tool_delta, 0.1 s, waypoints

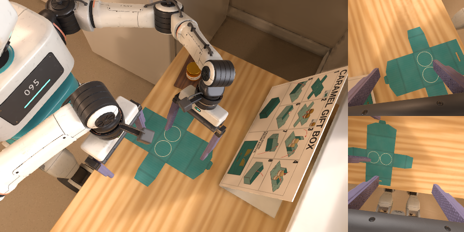R -141 667 196, 0 100 0, -53 0 -85, 128. L 13 790 258, -28 90 -33, -74 1 67, 128. Base. Camera 925, -3 92 39, 100 3 0

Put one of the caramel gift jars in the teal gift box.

R500499500500500500500 L500501500500501499500 B500500567
